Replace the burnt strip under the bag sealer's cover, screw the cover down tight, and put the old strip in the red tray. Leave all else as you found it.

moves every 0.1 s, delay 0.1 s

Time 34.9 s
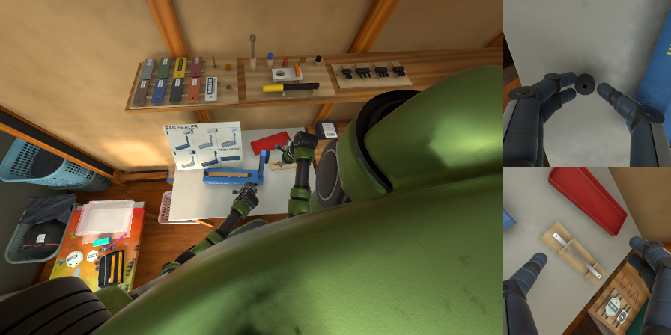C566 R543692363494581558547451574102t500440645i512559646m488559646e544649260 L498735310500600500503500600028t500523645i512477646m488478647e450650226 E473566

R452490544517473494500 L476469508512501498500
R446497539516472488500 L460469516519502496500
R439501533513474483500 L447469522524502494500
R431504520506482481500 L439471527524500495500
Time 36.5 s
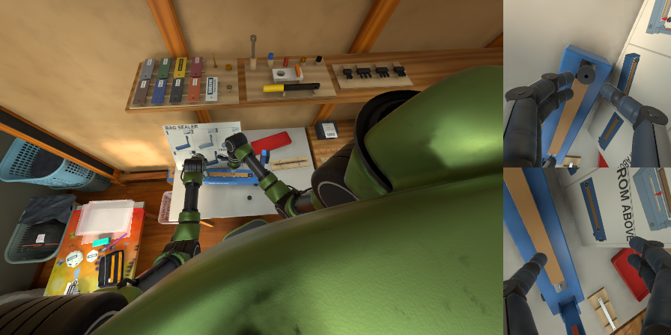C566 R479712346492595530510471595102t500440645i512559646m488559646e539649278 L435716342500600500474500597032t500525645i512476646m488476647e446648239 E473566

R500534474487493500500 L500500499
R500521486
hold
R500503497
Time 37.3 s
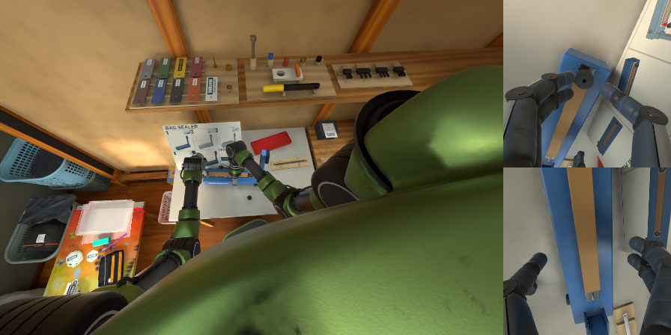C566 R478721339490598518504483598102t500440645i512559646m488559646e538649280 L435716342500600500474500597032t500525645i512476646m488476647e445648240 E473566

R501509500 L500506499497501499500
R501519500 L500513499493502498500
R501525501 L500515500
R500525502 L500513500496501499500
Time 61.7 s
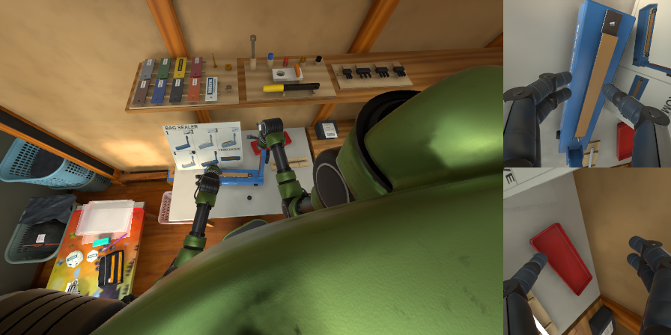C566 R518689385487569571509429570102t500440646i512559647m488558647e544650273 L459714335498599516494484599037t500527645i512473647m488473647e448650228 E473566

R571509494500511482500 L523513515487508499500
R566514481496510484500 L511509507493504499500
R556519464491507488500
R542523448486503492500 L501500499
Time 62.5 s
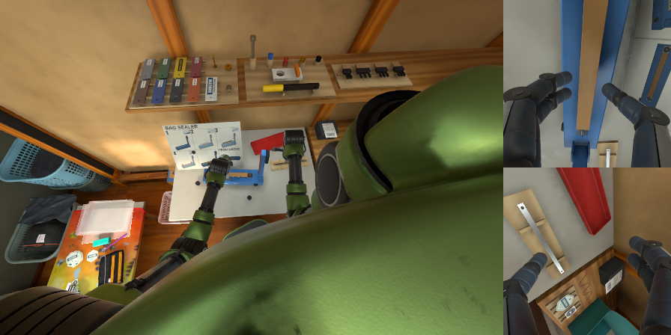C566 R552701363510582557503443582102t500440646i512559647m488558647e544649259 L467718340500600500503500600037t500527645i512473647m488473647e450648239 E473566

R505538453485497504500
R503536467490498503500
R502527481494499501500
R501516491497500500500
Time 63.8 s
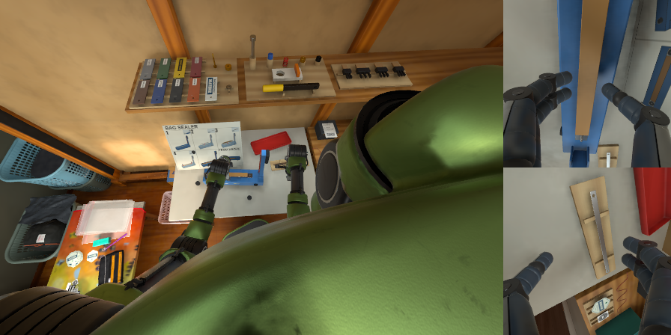C566 R554717347505591541502458591082t500450646i512549647m488549647e543648254 L467722341500600500503500600037t500527645i512473647m488473647e450648240 E473566

Rt500512488i500488489m500488489 L500511499
Rt500512486i500488486m500487486 L500507499
Rt500511490i500489489m500489489
Rt500511495i500490494m500490494
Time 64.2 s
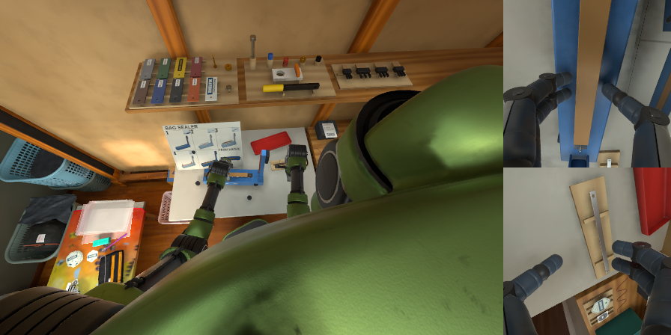C566 R554717347505591542502458591050t500466633i512533634m488533635e543648254 L467726341500600500503500600037t500527645i512473647m488473647e451647241 E473566

Rt500510498i500490498m500491498
Rt500506499i500494499m500494499
Rt500506499i500495499m500494499
Rt500501500i500499500m500499500
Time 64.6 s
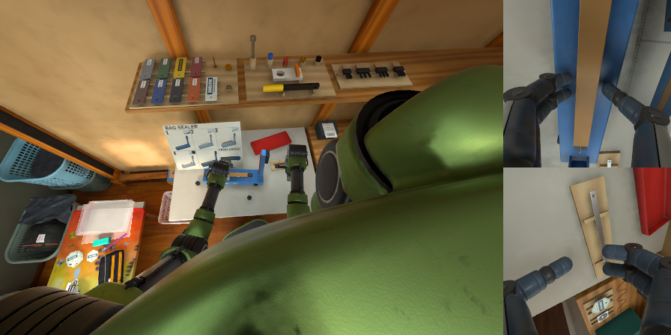C566 R554717347505591541502458591030t500476630i512523631m488523631e543648254 L467726341500600500503500600037t500527645i512473647m488473647e451647241 E473566

Rt500504498i500497499m500498499
Rt500502500i500497500m500497500
Rt500504498i500498499m500497499 Lt500495500i500505500m500505500
Rt500506497i500496498m500495498
Rt500501500i500499500m500499500 Li500505500m500506500
Rt500503499i500497499m500497499 Lt500495500i500505500m500506500
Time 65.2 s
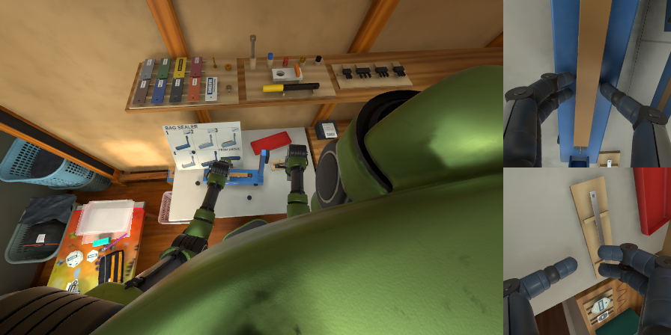C566 R554717347505591541502458591019t500483627i512519629m488518629e543648254 L467726341500600500503500600029t500523645i512477647m488477647e451647241 E473566

Rt500497503i500501502m500501502 Lt500495500i500505500m500506500
Li500505500m500506500
Rt500497502m500502501 Lt500495498i500504498m500505498
Lt500483492i500514494m500514494
Lt500471485i500522490m500523489
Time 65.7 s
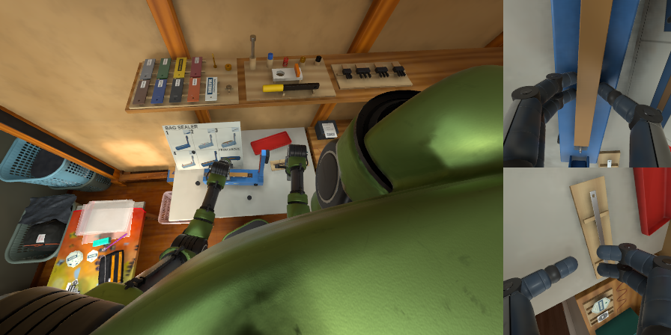C566 R554717347505591542502458591021t500480630i512519631m488519631e543648254 L467726341500600500503500600022t500520645i512481647m488481647e451647241 E473566

Lt500469483i500525489m500526488
hold
Lt500471485
L500497499
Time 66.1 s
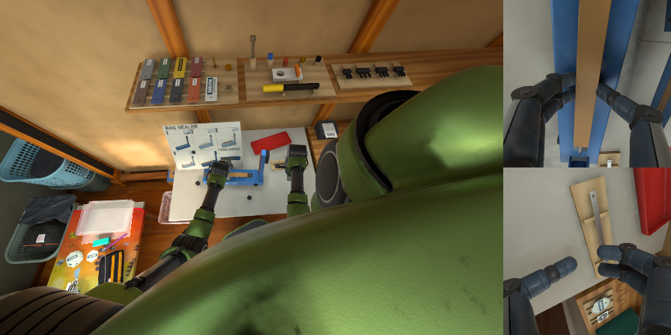C566 R554717347505591541502458591022t500480630i512519631m488519630e543648254 L467726341500600500503500600019t500518644i512481646m488482646e451647241 E473566

L500493499
L500489499
L500487499
L500484498
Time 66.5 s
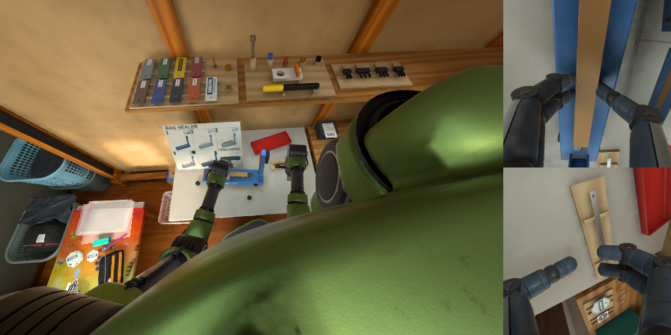C566 R554717347505591541502458591022t500480630i512519631m488519630e543648254 L467724341500600500503500600019t500518644i512481646m488482646e450648240 E473566

L500480499
L499481499
L499487499
hold
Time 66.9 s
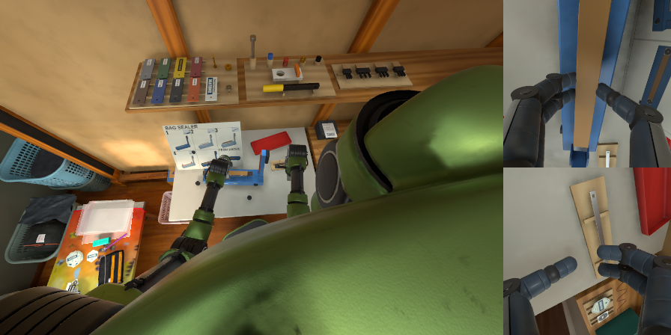C566 R554717347505591541502458591022t500480630i512519631m488519630e543648254 L467718341500600500503500600019t500518644i512481646m488482646e450648239 E473566

hold
hold
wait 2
R491500485499493499500 L487494500504494499500
R481502469497486497500 L473490501508489499500
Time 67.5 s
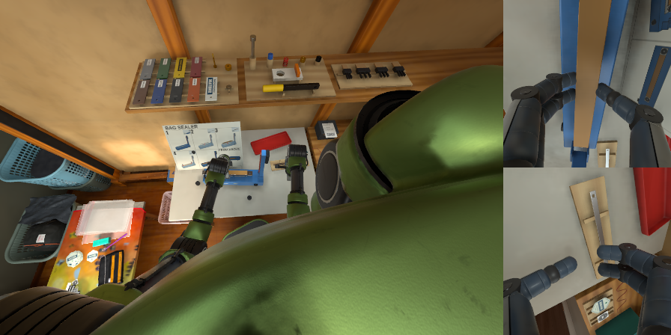C566 R554717347505591541502458591022t500480630i512519631m488519630e543648253 L467717341500600500503500600019t500518644i512481646m488482646e450648239 E473566

R470505452496477496500 L455488501512483498500
R464508442495472495500 L443488500514479498500
R470508450496476496500 L435489500513477498500
R482505469497485497500 L436491500510478500500
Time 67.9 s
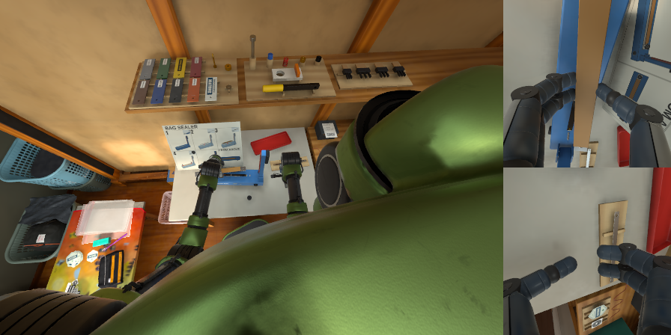C566 R544719332499593538477463590022t500480630i512519631m488519630e548645240 L452714342501599513483487598019t500518644i512481646m488482646e447649231 E473566

L453495500506485501500
hold
hold
L498499500500499501500
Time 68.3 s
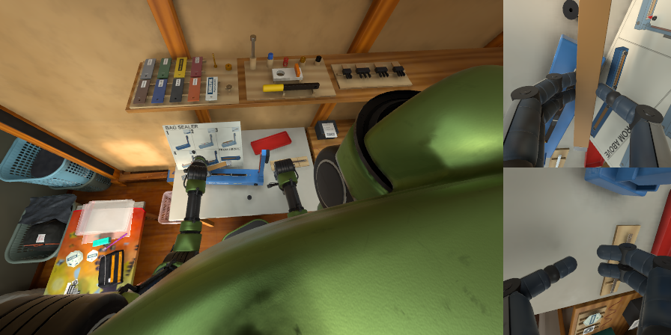C566 R541720327498593536468465588022t500480630i512519631m488519630e550644239 L437712343499598520467481592019t500518644i512481646m488482646e446649229 E473566

hold
hold
R486496483503498499500 L493489490500491498500
R472492470505497498500 L485482483500481496500
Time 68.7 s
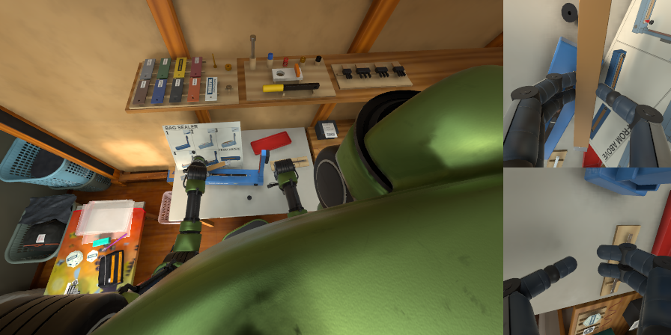C566 R541720327498593536468465588022t500480630i512519631m488519630e551644238 L437712343498598520466480592019t500518644i512481646m488482646e446649229 E473566

R466486463506497499500 L474486480502471493500
R466481466505499502500 L468494482504466492500
R461478474500504512500 L466499484504462493500
R452477482495510521500 L468499487504462495500
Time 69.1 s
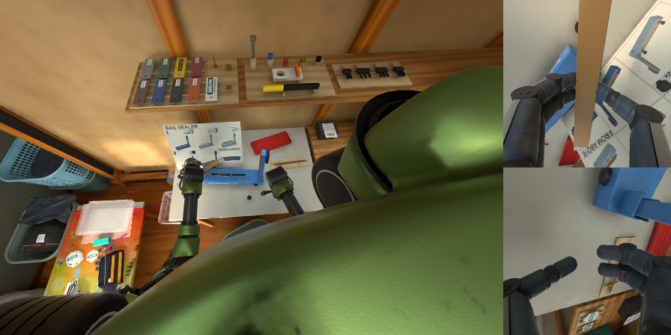C566 R530715316497591541466460585022t500480630i512519631m488519630e565640233 L429708337499598522437482576019t500518644i512481646m488482646e446650226 E473566

R441481490491514527500 L474505489502467497500t500472486i500526489m500527488
R432487497489517527500 L480512491502474499500
R426492506489517520500 L488512494501484500500
R424496514490516511500
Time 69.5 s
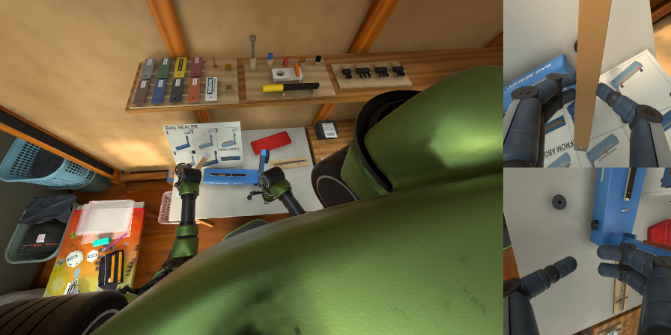C566 R510710313479591535491462592022t500480630i512519631m488519630e566642239 L420710333495597524414484548019t500518644i512481646m488482646e446650226 E473566

R424499522491514502500 L498502499500497500500
R424501528492511496500
R426503534490508493500 L500500499
R429505538488505492500
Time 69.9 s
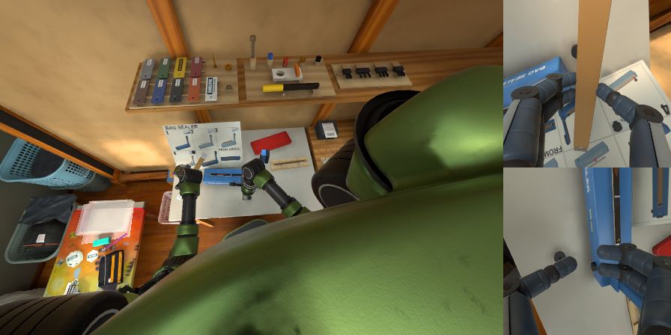C566 R485710320482594530507471596022t500480630i512519631m488519630e553649262 L419712333493597524412483544019t500518644i512481646m488482646e446650227 E473566

R435507543485501491500
R442508544483498492500
R454508539484496493500
R466508531487496495500
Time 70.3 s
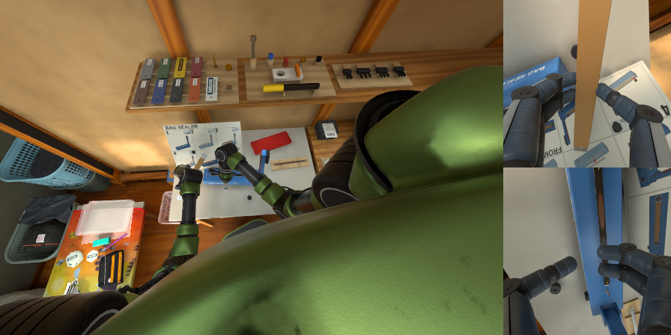C566 R464713334492599513506487599022t500480630i512519631m488519630e528647287 L419712333494597523412484544019t500518644i512481646m488482646e447650226 E473566

R481505518
R491502508
hold
hold
